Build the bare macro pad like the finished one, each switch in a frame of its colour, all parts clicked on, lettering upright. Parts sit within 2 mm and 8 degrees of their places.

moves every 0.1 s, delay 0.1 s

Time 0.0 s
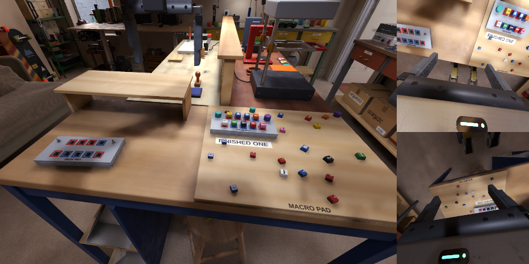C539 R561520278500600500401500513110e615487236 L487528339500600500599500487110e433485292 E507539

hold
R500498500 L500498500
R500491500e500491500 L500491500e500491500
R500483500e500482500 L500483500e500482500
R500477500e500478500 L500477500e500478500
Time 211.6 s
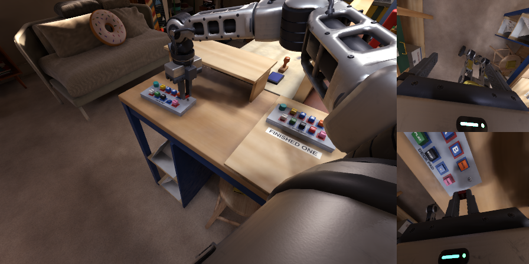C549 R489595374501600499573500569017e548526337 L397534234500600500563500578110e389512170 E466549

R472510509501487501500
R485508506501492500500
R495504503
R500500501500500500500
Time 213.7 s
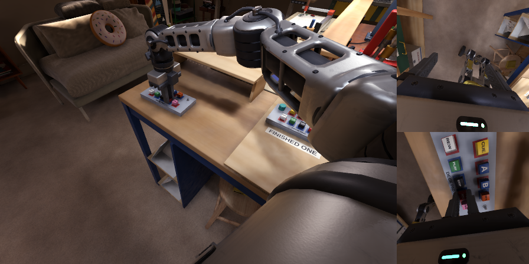C548 R475602378500600500557500582017e531532336 L397534234500600500563500578110e389512170 E466549

R500499501
hold
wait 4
R500499501500500500510
R500499501500500500509
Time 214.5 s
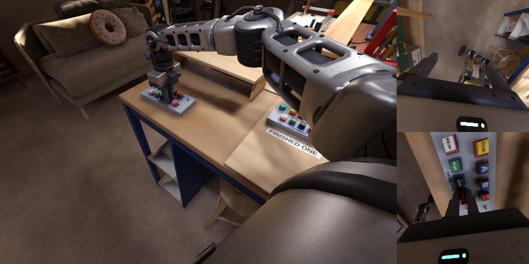C549 R476602378500600500557500582017e532532335 L397534234500600500563500578110e389512170 E466549

hold
hold
R500494499
R500483499
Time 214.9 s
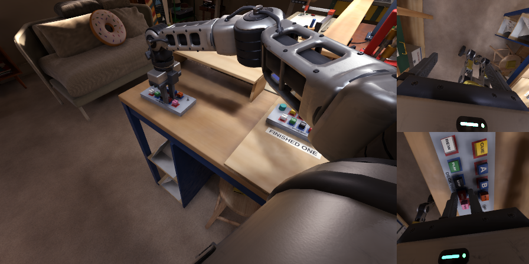C549 R476602378500600500557500582026e531532335 L397534234500600500563500578110e389512170 E466549

R508479498500501500509e512484502
R522485493
R538491488
R551494484
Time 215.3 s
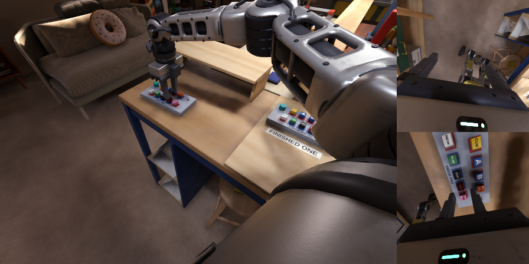C549 R480595377500600500558500582035e538526336 L397534234500600500563500578110e389512170 E466549

R558496481
R560498480500501500500
R560499480
R560500481499501500500
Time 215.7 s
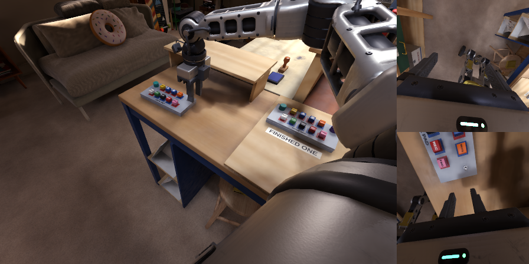C549 R503593369500600501558500581035e565523334 L397534234500600500563500578110e389512170 E466549

R561500481
R561500481
R560500480500501499500
R559501480
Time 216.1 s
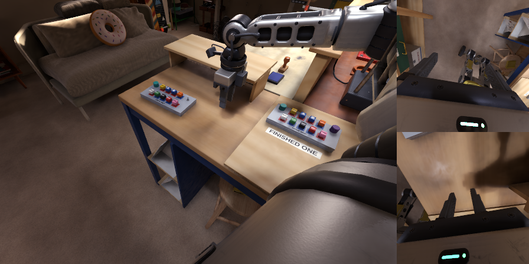C549 R529593360499600500559500581035e590526323 L397534234500600500563500578110e389512170 E466549

R560501481
R560500481499501500500
R560500481e532519449
R560500481
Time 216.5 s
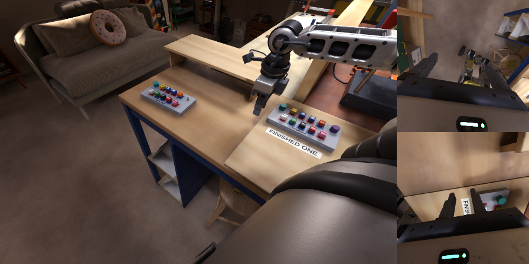C549 R555593352499600500560500580035e609532303 L397534234500600500563500578110e389512170 E466549

R559501480500501499500
R560501480
R560500481
R560500481499501500500e507509457
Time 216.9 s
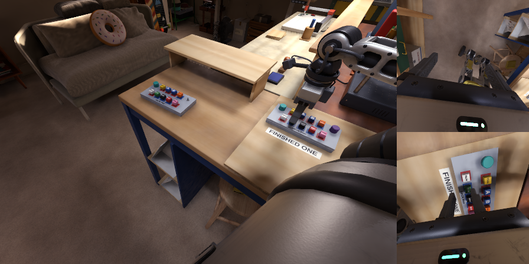C549 R581593343500600501561500579035e618539281 L397534234500600500563500578110e389512170 E466549

R559500480e504508460
R559501481500501499500e502504465
R560501481500501499500e500503471
R560500481e499502476
